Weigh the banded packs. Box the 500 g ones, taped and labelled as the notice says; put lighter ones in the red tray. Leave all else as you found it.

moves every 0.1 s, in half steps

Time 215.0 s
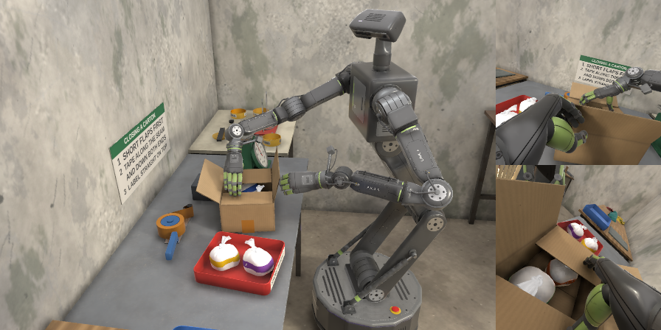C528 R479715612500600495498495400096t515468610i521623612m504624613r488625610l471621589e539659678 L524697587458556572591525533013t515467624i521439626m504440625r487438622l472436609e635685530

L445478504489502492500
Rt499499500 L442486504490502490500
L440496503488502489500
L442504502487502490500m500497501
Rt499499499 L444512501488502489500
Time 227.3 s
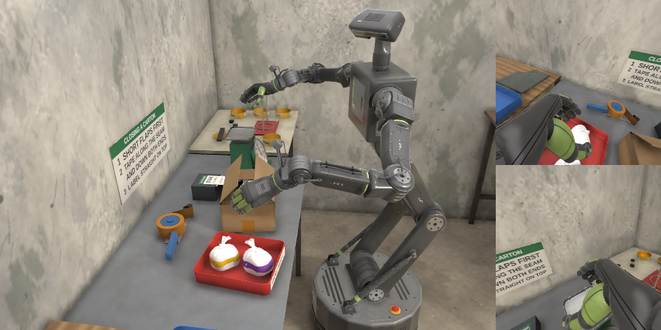C528 R492658706434567466444487582080t515499624i521594625m504594625r487594621l473593608e579644765 L488679527470573561589500545056t515489624i521418625m504418625r488417622l473415609e598663515

R533496539 L498496476
R516496522 L497498488
L500498497
hold
hold
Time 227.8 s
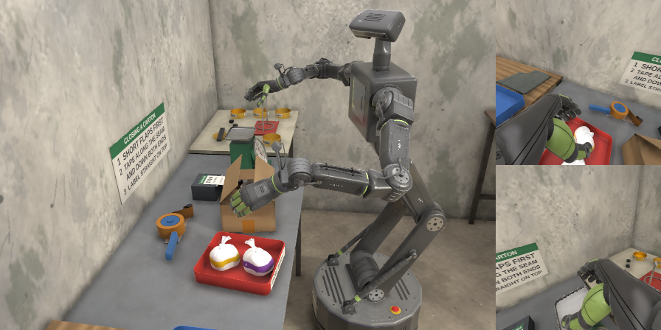C528 R496658712434567466444487582080t515499624i521594625m504594625r487594621l473593608e586641769 L487679524470573561589500545056t515489624i521418625m504418625r488417622l473415609e597663515

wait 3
L504498501
hold
hold
L502496501
hold
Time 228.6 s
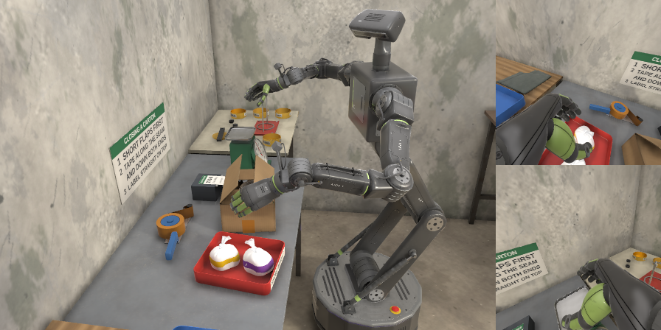C528 R496658711434567466444487582080t515499624i521594625m504594625r487594621l473593608e586641769 L487679524470573561589500545056t515489624i521418625m504418625r488417622l473415609e597663515

B502504494
B506512482
B512521466
B517530452
B521538442
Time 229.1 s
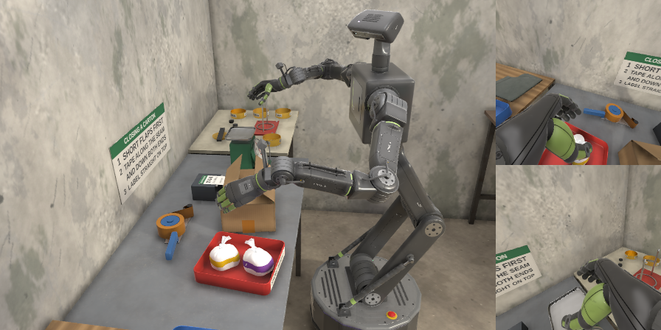C528 R499658716431567472452487587080t515499624i521594625m504594625r487594621l473593608e593641764 L473678530475573563593500536056t515489624i521418625m504418625r488417622l473415609e581663510

B524543434
B526545429
R501500503 B527545427
B526543430
B524540436
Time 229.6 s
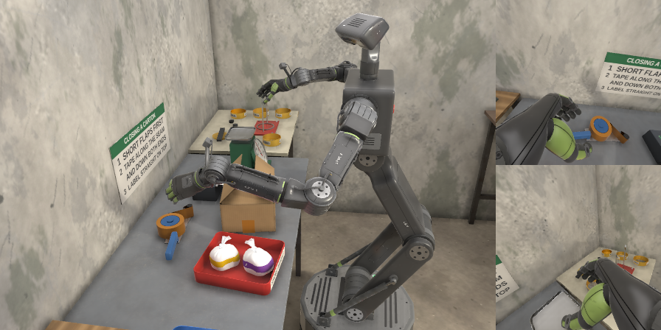C528 R508657720426567491476487596080t515499624i521594625m504594625r487594621l473593608e612641744 L435679548493573568599500511056t515489624i521418625m504418625r488417622l473415609e535663502

B520535445
B515527456
B510518470
B505509486
hold
